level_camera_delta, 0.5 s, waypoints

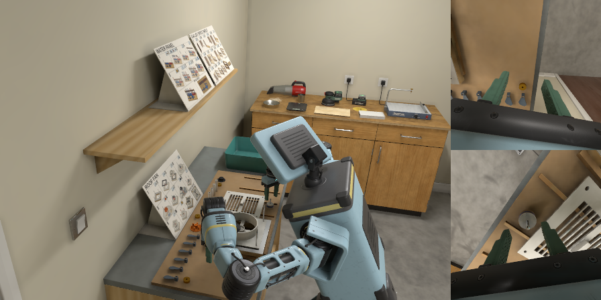R 255 1055 1726, -1 100 -1, -81 -1 -59, 52. L -31 959 1149, -1 100 -1, -40 -1 -92, 58. Base. Camera 1141, 1 42 91, 100 -2 0

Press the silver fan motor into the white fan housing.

R500550501500500500500 L500500500
